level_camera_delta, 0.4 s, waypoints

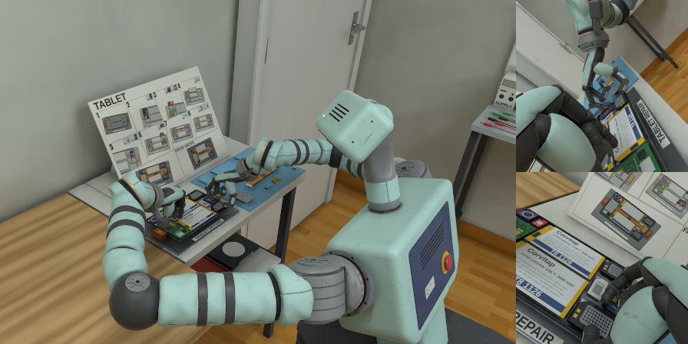R -33 792 1127, -17 94 -30, -82 3 57, 17, tips 14 18 91, 14 59 92, 5 37 54. L -121 742 999, 17 95 28, -48 32 -81, 0, tips 18 -37 67, 15 -40 104, 5 -37 62. Base. Camera 814, 5 52 86, 100 -10 0

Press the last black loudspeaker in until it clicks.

R555477589501500500502i500502500m500499508 L558511586500500500500t500500500i500500500m500501500 B500500500
